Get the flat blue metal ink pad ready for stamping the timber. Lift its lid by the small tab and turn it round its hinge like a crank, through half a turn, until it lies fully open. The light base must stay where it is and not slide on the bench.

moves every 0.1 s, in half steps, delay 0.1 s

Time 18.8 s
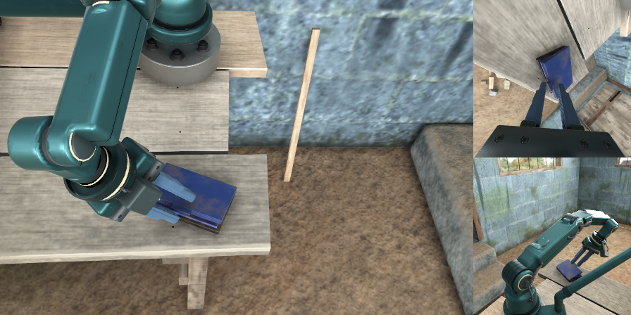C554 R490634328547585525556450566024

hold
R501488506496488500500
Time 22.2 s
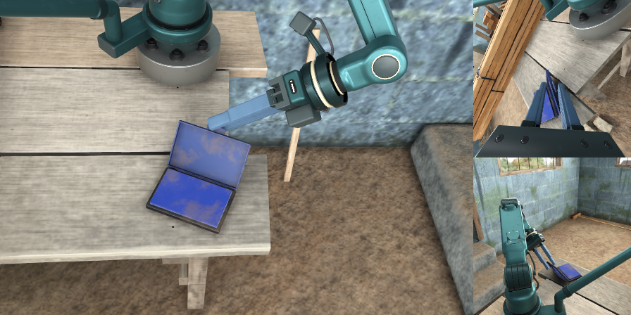C554 R500627358421561503556569547024

R506534524471526504500
R506536520471522501500
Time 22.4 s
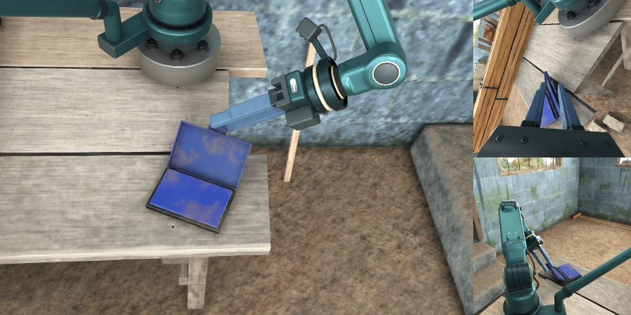C554 R501629360420560505558574535024

R505536518473520501500
R505534513476518501500
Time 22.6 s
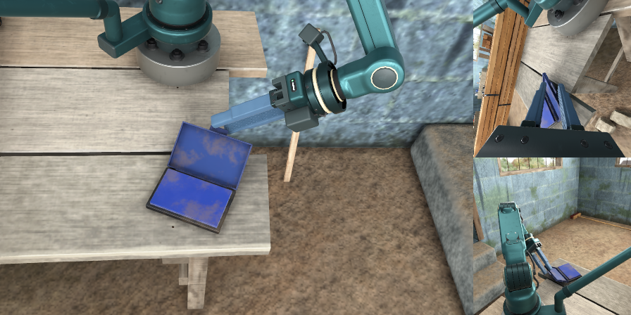C554 R501633362420560505559577523024

R505530509476518501500
R505526506476518501500
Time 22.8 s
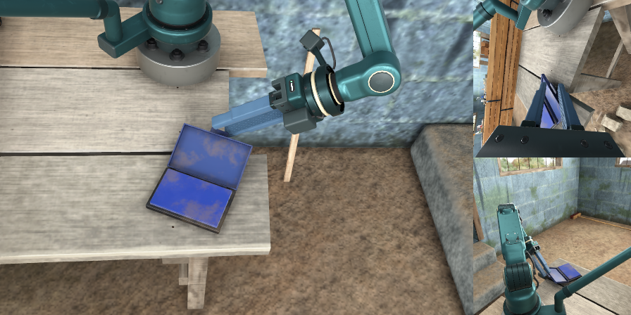C554 R502636363420560505560579515024

R509522504475518500500
R513514504478518500500
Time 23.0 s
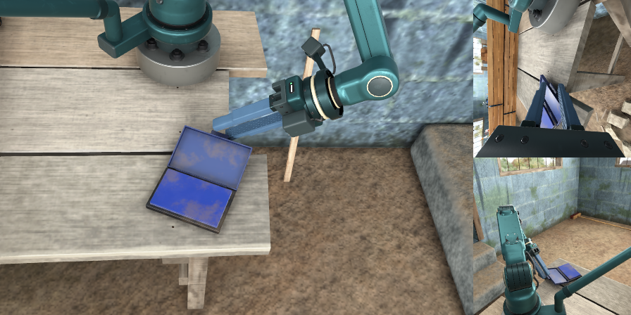C554 R502637364420560505560580508024

R519506501479516499500
R523498501482514500500
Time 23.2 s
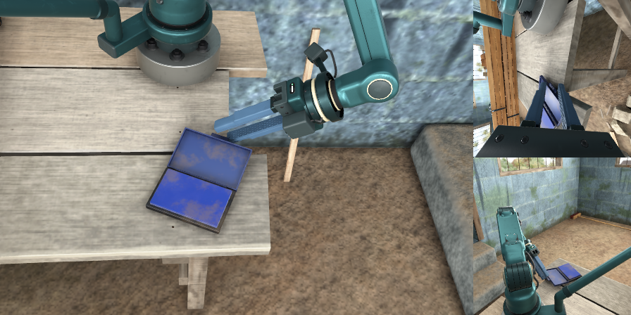C554 R503639364420560505560580500024

R530488500485510501500
R536466499491508500500
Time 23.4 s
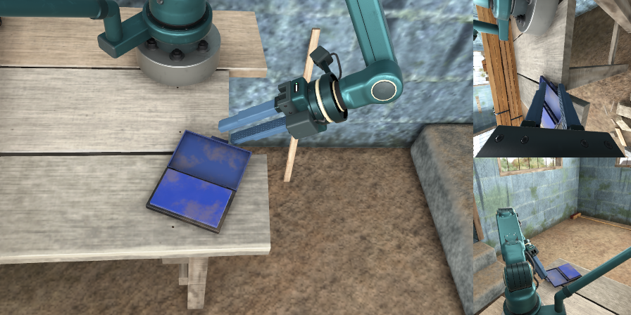C554 R505638364420560505560580494024

R539448497496504500500
R530452498
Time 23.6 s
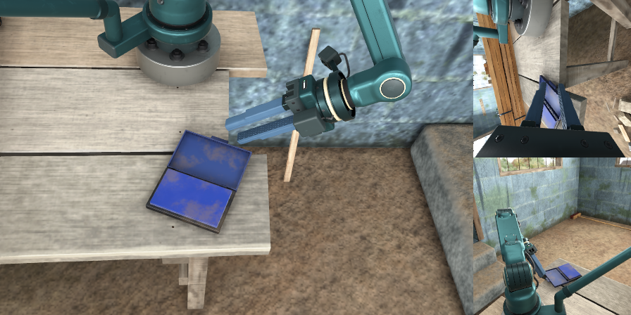C554 R508636364420560505560580490024

R518470500
hold
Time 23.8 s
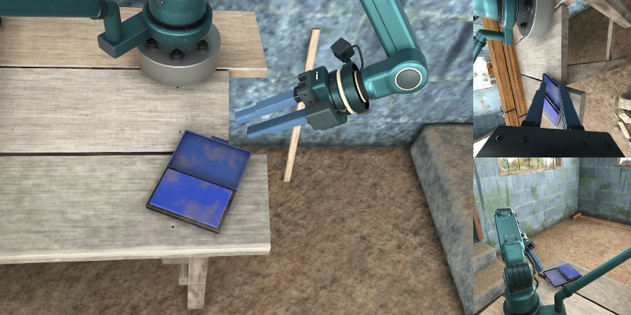C554 R511631364420560505560580490024

hold
R500500500
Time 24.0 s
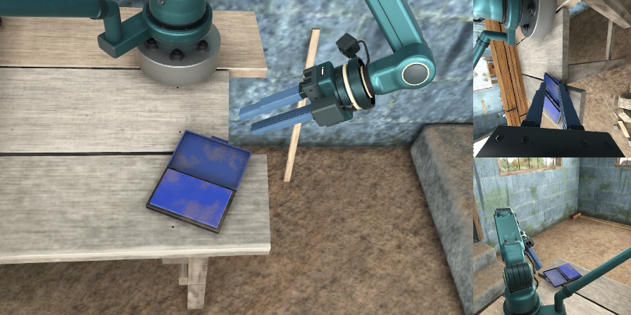C554 R511630364420560505560580490024

hold
hold
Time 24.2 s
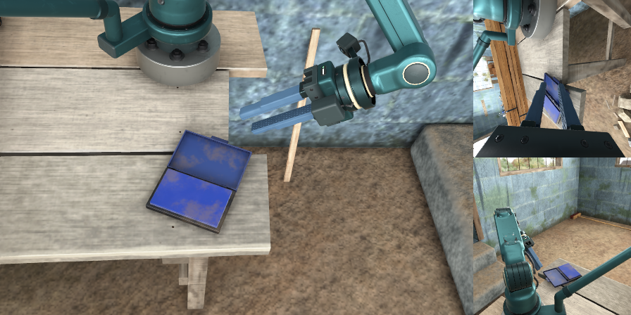C554 R511631364420560505560580490024

hold
R509470500499500485540
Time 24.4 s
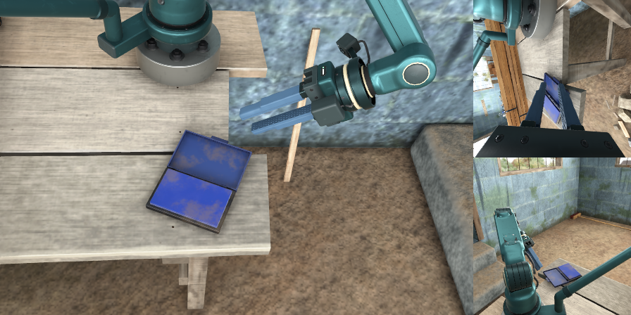C554 R511631364420560505560580490024

R517440498499500469540
R524414499497500456540
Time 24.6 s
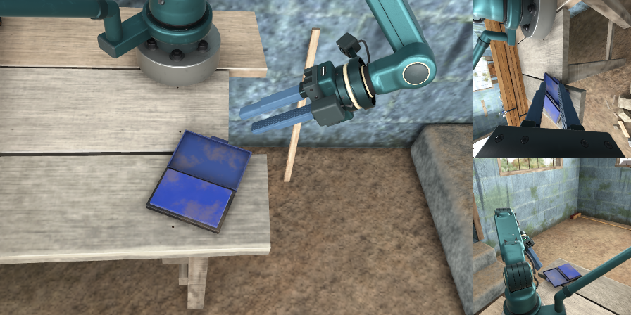C554 R512627364425565505565575489059

R524406499497500452521
R524406499497500452500
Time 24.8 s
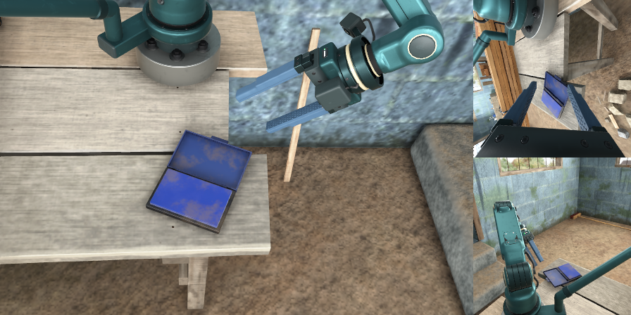C554 R514621363432573504572568489079

R524410499496500454500
R518436500499500469500
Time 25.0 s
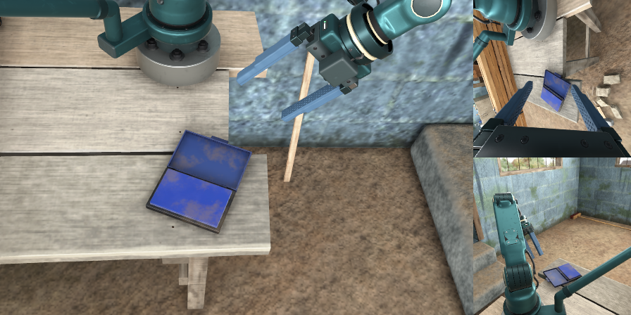C554 R516613363443582504581557489080

hold
R502488499500500496500
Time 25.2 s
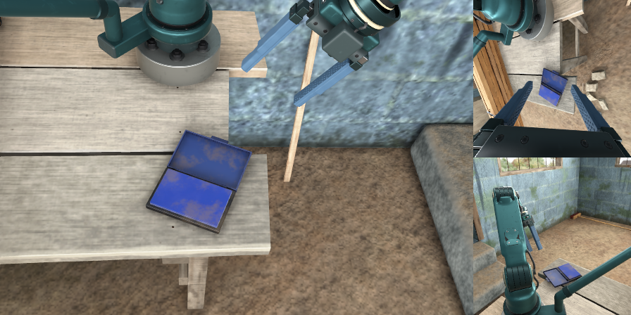C554 R518608363451587503586549488080

R500498500
hold
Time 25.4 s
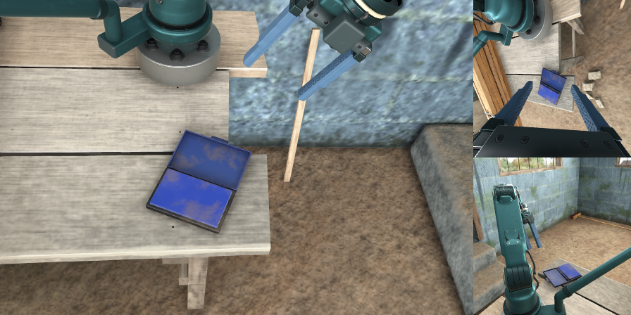C554 R518607363452588503587548488080

hold
hold
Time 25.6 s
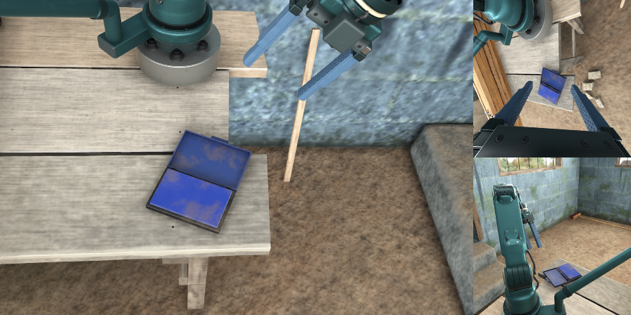C554 R518607363452587503587548488080

hold
hold
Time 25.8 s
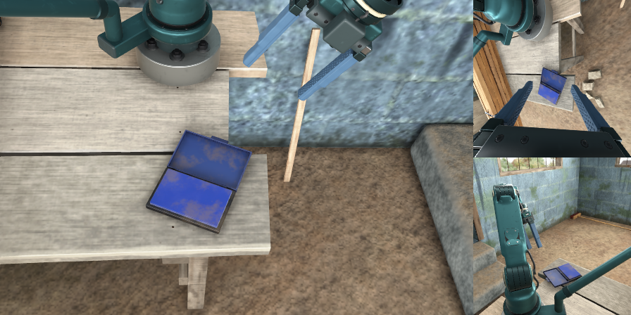C554 R518607363452587503587548488080

hold
hold
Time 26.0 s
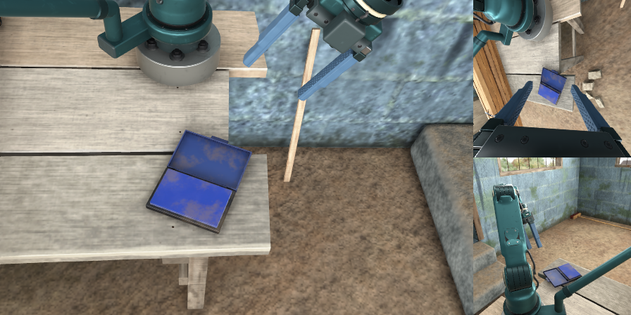C554 R518607363452587503587548488080

hold
hold
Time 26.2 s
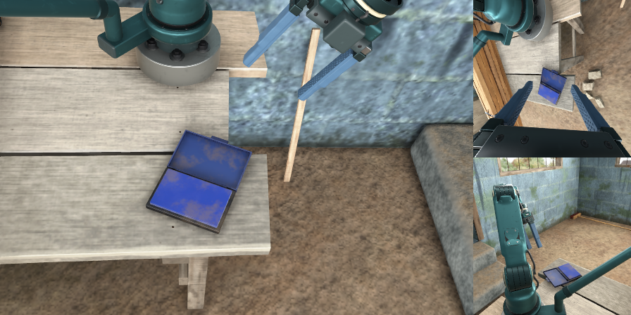C554 R518607363452587503587548488080

hold
hold
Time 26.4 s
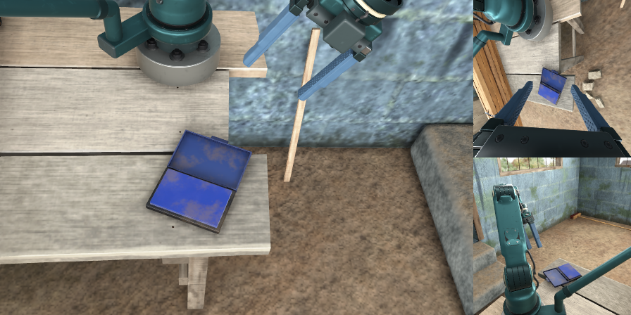C554 R518607363452587503587548488080

hold
hold
hold
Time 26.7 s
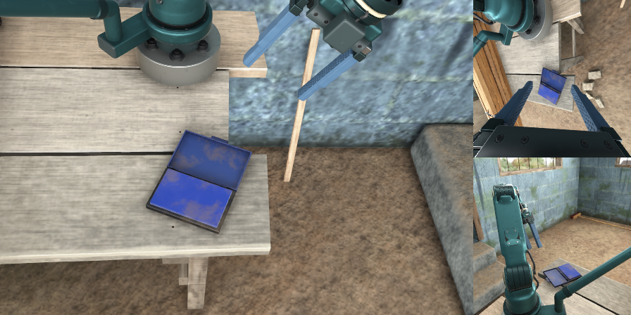C554 R518607363452587503587548488080

hold
hold
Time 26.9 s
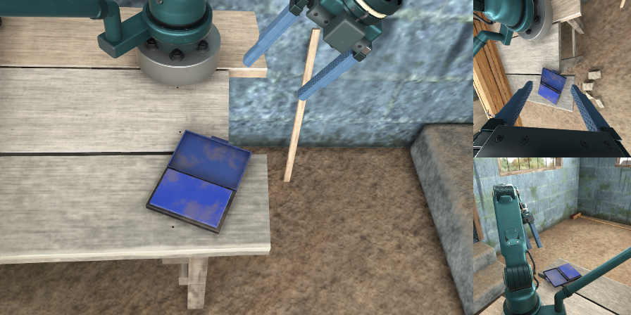C554 R518607363452587503587548488080

hold
hold
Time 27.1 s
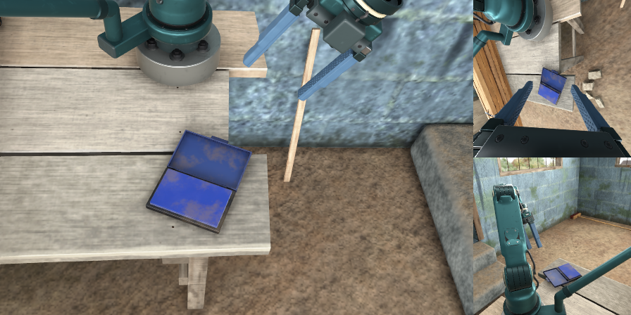C554 R518607363452587503587548488080

hold
hold
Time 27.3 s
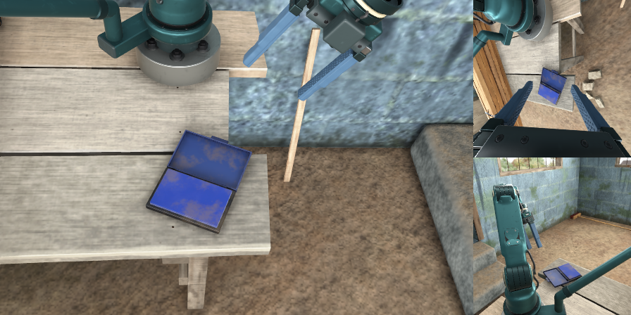C554 R518607363452587503587548488080

done
